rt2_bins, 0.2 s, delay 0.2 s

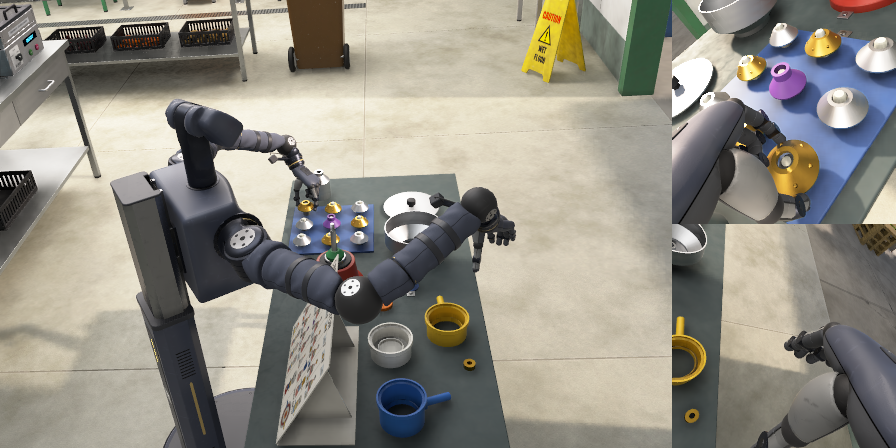R 537 -480 364, 0 0 -100, 87 50 0, 96, tips 15 -12 123, 21 106 124, 4 106 125, -13 107 122, -28 104 102. L 507 432 35, -22 -13 -97, -48 88 -1, 37, tips 15 -12 125, 15 -83 125, 6 -44 68, -10 -41 61, -22 -40 55. Base. Camera -337 -1480 1336, 37 74 -55, 87 -49 -7

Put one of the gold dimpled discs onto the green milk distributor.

0 128 128 128 128 128 128 0 128 128 128 128 128 128 128 128 128 128 128 128 128 128 128 127 125 138 128 128 128 196 128 128 128 128 128 128 128 128 128 128 128 128 128 128 128 128 128 128
